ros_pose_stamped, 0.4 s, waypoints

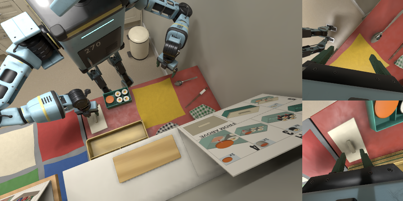R 300 -278 87, 12 -7 -99, 49 87 0, 43. L 376 242 134, 1 -2 -100, 99 16 0, 110. Base. Camera 666 -180 964, -22 24 -94, 66 75 4
right_pose: {position: {x: 0.3003, y: -0.2776, z: 0.0870}, orientation: {x: 0.255, y: 0.965, z: -0.017, w: 0.066}}
right_gripper: {position: 0.0435}
left_pose: {position: {x: 0.3757, y: 0.2416, z: 0.1343}, orientation: {x: 0.648, y: 0.761, z: -0.004, w: 0.007}}
left_gripper: {position: 0.1100}
base: {forward: 0.0000, left: 0.0000, turn_left: 0.000}

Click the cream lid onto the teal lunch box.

right_pose: {position: {x: 0.2990, y: -0.2832, z: 0.0774}, orientation: {x: 0.154, y: 0.986, z: -0.010, w: 0.067}}
right_gripper: {position: 0.0404}
left_pose: {position: {x: 0.3756, y: 0.2414, z: 0.1343}, orientation: {x: 0.648, y: 0.761, z: -0.004, w: 0.007}}
base: {forward: -0.0001, left: -0.0001, turn_left: 0.000}
